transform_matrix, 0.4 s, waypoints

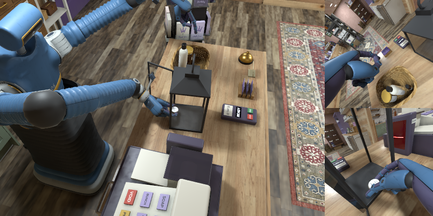R 783 19 41, 69 43 -59, 51 -86 -4, 24, tips 17 13 145, 15 67 143, 6 37 68, -9 35 60. L 746 283 332, 0 0 -100, -100 0 0, 0, tips 34 -90 107, 30 -118 142, 6 -31 68, -9 -28 61. Camera 924 -746 970, -16 63 -76, 97 25 0
right matrix: 0.520 0.509 0.686 0.783 0.271 -0.860 0.433 0.019 0.810 -0.040 -0.585 0.041; gripper: 0.024; thumb: 0.017 0.013 0.145; index: 0.015 0.067 0.143; middle: 0.006 0.037 0.068; ring: -0.009 0.035 0.060
left matrix: 0.000 -1.000 -0.003 0.746 -1.000 0.000 0.001 0.283 -0.001 0.003 -1.000 0.332; gripper: 0.000; thumb: 0.034 -0.090 0.107; index: 0.030 -0.118 0.142; middle: 0.006 -0.031 0.068; ring: -0.009 -0.028 0.061

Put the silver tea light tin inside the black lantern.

right matrix: 0.518 0.511 0.686 0.822 0.271 -0.859 0.435 0.024 0.812 -0.039 -0.583 0.037; gripper: 0.009; thumb: 0.017 0.018 0.146; index: 0.016 0.061 0.141; middle: 0.007 0.037 0.069
left matrix: 0.001 -1.000 -0.002 0.745 -1.000 -0.001 0.001 0.285 -0.001 0.002 -1.000 0.332; middle: 0.006 -0.030 0.068; ring: -0.009 -0.028 0.062
